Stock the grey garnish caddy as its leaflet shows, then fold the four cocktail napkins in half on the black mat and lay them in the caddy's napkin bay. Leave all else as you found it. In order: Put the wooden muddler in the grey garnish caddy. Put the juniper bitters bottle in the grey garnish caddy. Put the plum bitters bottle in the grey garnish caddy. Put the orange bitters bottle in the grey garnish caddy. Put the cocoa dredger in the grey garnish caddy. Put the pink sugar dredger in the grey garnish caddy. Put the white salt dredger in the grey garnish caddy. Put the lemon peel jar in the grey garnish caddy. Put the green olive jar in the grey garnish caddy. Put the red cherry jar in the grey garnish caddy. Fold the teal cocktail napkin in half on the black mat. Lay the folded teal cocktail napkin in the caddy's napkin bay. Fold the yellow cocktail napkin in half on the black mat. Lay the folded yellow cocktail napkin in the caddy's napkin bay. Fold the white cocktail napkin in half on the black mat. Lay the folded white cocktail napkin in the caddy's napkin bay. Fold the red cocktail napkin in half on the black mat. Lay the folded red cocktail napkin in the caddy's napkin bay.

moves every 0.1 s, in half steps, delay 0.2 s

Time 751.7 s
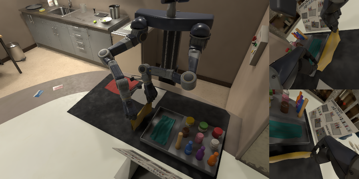C543 R495719416501600499542499409000t515538623i517553624m507545563r490543556l478542551e445659507 L520719452500600498461502592000t513463624i517449624m507455563r490457556l478458551e577664444

R513500498500496500500 L504500503500496500500e494488497
R506498499
hold
hold
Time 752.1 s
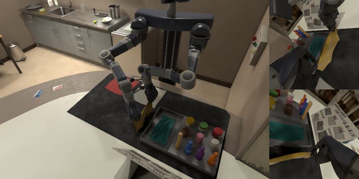C543 R499719414500600498546498411000t515538623i517553624m507545563r490543556l478542551e447659505 L521719453501600498456502590000t513463624i517449624m507455563r490457556l478458551e576662443

hold
hold
hold
hold
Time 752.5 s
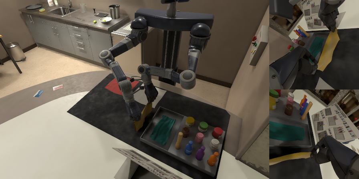C543 R499719414501600498546498411000t515538623i517553624m507545563r490543556l478542551e447659505 L521719453501600498457502590000t513463624i517449624m507455563r490457556l478458551e576662443

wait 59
R504500503 L504500503
R508502500 L506502499e503494496
R513504496 L513506496e505486493
R520508493 L520508492e512480488
R525512488 L527512489e517474485
R529514487 L529514487e519474485
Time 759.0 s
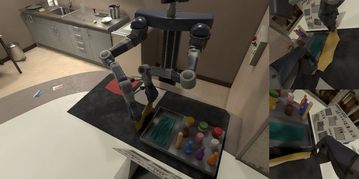C543 R501720414501600498547498412000t515538623i517553624m507545563r490543556l478542551e448660503 L522720452501600498457502590000t513463624i517449624m507455563r490457556l478458551e578660442

R531512486 L531514486e523484488
R531512486 L531512486
R531512486 L531512486
R533512486 L534514484500500498500
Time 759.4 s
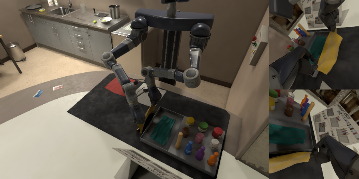C543 R506724410501600499547499412000t515538623i517553624m507545563r490543556l478542551e453661498 L528724449500600498457502590000t513463624i517449624m507455563r490457556l478458551e583656439

R536512484 L536514484
R536512484 L534512484
R534514484 L534514484e534494492
R531514486 L531516486
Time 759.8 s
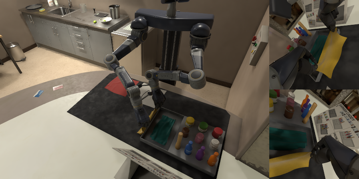C543 R513726407501600499546499411000t515538623i517553624m507545563r490543556l478542551e457662495 L534726445501600498457502590000t513463624i517449624m507455563r490457556l478458551e589657438

R529516487 L529514485
R529516487 L527516487
R529516487 L527516489
R529516487e532502480 L525516488
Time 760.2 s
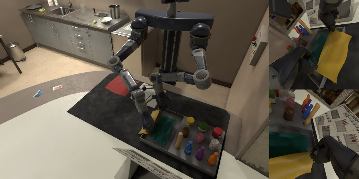C543 R519730403500600499546499411000t515538623i517553624m507545563r490543556l478542551e463664490 L541730441501600498457502590000t513463624i517449624m507455563r490457556l478458551e595657437

R527516489e530500481 L524516490
R527514489 L524516490
R527516489 L525518488
R527516489500502500500 L525518488502500500500e530508504
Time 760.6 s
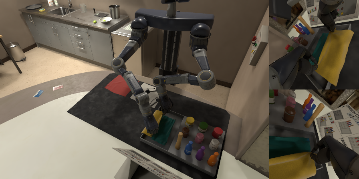C543 R526734399500600499547499411000t515538623i517553624m507545563r490543556l478542551e471665485 L547734438501600499457502590000t513463624i517449624m507455563r490457556l478458551e602657437

R525516488 L525516488
R522514490502500500500 L522514490502500502500
R520512492 L518512493
R520510493 L515510495
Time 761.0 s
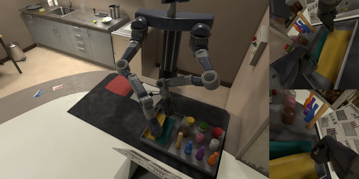C543 R531738396500600499546499411000t515538623i517553624m507545563r490543556l478542551e477666483 L552738435501600500457501590000t513463624i517449624m507455563r490457556l478458551e607659437

R517510495 L515510495
R515508495 L513508494
R517506495 L513508494
R515504495 L513508494
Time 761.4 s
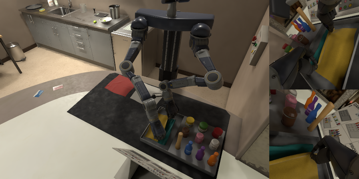C543 R536741394500600500546500411000t515538623i517553624m507545563r490543556l478542551e485667481 L556741433500600500457500590000t513463624i517449624m507455563r490457556l478458551e612659438

R513504496 L511506496
R509502498 L506502499
R504502499 L504502501
hold
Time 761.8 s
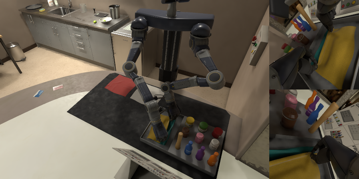C543 R539742392500600500546500411000t515538623i517553624m507545563r490543556l478542551e490667480 L558742432500600500457500590000t513463624i517449624m507455563r490457556l478458551e615659438

R499498504
hold
hold
L500498502
hold
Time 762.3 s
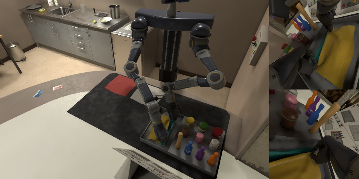C543 R540743392500600500546500411000t515538623i517553624m507545563r490543556l478542551e491668480 L559743431500600500457500590000t513463624i517449624m507455563r490457556l478458551e615659438

R497496506 L498498502
L497498504
R497496506
hold
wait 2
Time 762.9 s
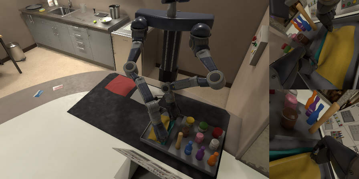C543 R539742392500600500546500411000t515538623i517553624m507545563r490543556l478542551e490667480 L559743432500600500457500590000t513463624i517449624m507455563r490457556l478458551e615659438

R502498502494500499500t501505499m500500501l500500501 L500498502494502497500i500504498m500500501r500500501
R502498500491500496500t501501500i500502500m500500502r500499502l501498502 L502496500489502494500t502498499i499499500m500501504r500500503l501501503
R500498502489500494500t500495501i499508501m500499507r500498506l501499504 L502498502489500494500t502504500i499492501m500501509r500502508l501503505
R498496502487500493500t500493501i499509501m500497508r500498508l501499505 L500498502487500493500t502507501i499489501m500501506r500502505l501502507e476502498
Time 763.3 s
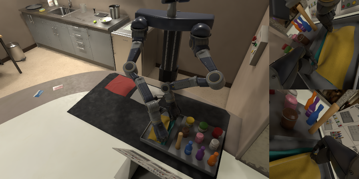C543 R540742391501600496546496411000t515538623i517553624m507545564r490543557l478541552e488668481 L559742431502600496458504590000t513462623i517448624m507456564r490457557l478459552e613659438

R500498502487500493500t500493501i499508501m500499508l500499504 L500498500487500493500i499491501r500501503
R502498502487500493500r500499504l500500502 L502496500487500493500m500500502r500500502l500500503
R504498503489500494500i499501500r500500502l500500502 L504498501489500494500
R506496503491500494500 L504498501491500496500m500500502r500500502
